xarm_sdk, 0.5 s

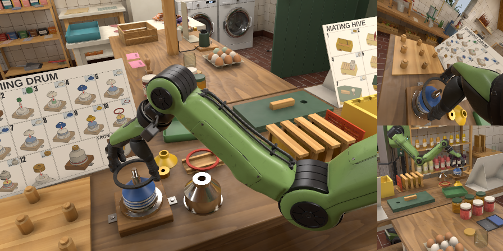R 644 -151 984, 0 0 -100, 100 1 0, 90, tips 15 -4 125, 21 101 126, 4 100 125, -12 97 122. Base. Camera 333 196 1362, 38 -76 -52, -91 -41 -7
arm.set_servo_cartesian([644.4, -150.8, 984.4, 179.9, 0.1, 90.9])
arm.set_gripper_position(794)
arm.move_thumb(14.9, -4.2, 124.6)
arm.move_index(21.1, 100.5, 125.8)
arm.move_middle(4.1, 100.4, 125.0)
arm.move_ring(-12.3, 96.9, 121.9)
base.move(0.0, 0.0, 0.0)

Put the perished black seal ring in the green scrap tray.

arm.set_servo_cartesian([647.3, -174.8, 1037.7, 180.1, 2.2, 89.8])
arm.set_gripper_position(665)
arm.move_thumb(15.9, 0.8, 125.6)
arm.move_index(21.0, 98.0, 126.6)
arm.move_middle(4.1, 98.3, 125.2)
arm.move_ring(-12.3, 95.9, 121.9)
base.move(-0.2, 0.0, 0.0)
